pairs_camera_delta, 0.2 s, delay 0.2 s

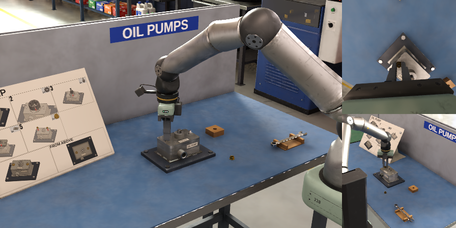R -13 68 1480, -1 92 40, 9 -40 91, 12. Base. Camera 734, 1 -92 -39

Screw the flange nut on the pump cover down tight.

position x=+0 y=+1 z=+0 rotation rx=-0.1 ry=+8.3 rz=+3.5 grip=+10 | base forward=+0 left=+0 turn_left=+0.0
